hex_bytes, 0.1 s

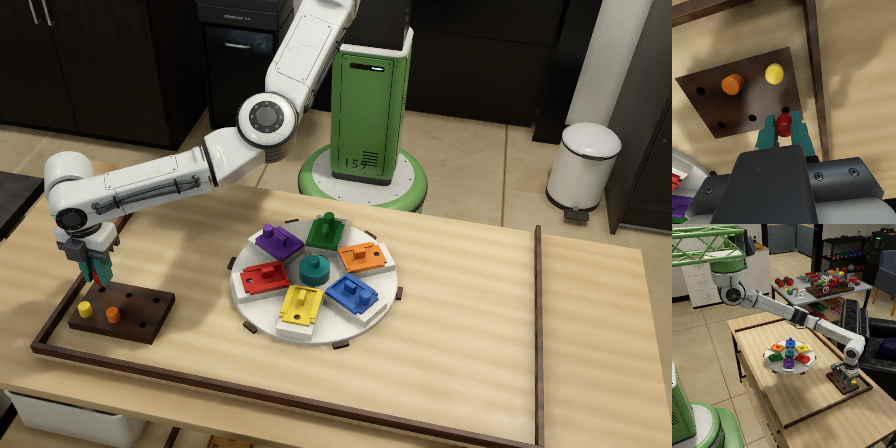R -415 911 847, 0 100 0, -96 0 27, 20. Base. Camera 986, 2 67 74, 100 -3 0

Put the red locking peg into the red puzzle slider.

7AA71A7C27FD806867FED800800800
